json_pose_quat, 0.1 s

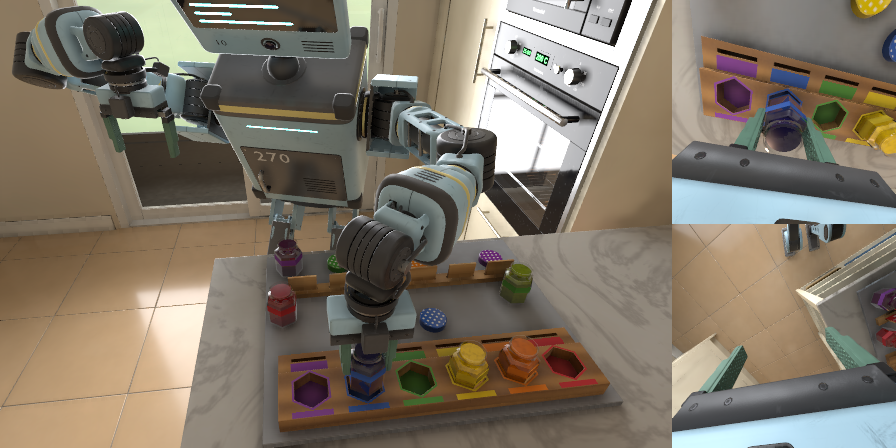R 360 -222 255, 0 0 -100, 0 100 0, 110. L 656 271 93, 0 0 -100, -31 95 0, 50. Base. Camera 1033 298 608, -80 -16 -58, -19 98 0
{"right": {"position": [0.360, -0.222, 0.255], "rotation": [0.000, 0.000, -1.000, 0.000], "gripper": 0.110}, "left": {"position": [0.656, 0.271, 0.093], "rotation": [0.002, -0.156, 0.988, 0.000], "gripper": 0.050}, "base": [0.000, 0.000, 0.000]}

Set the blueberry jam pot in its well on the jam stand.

{"right": {"position": [0.360, -0.223, 0.255]}, "left": {"position": [0.656, 0.271, 0.089], "gripper": 0.044}}
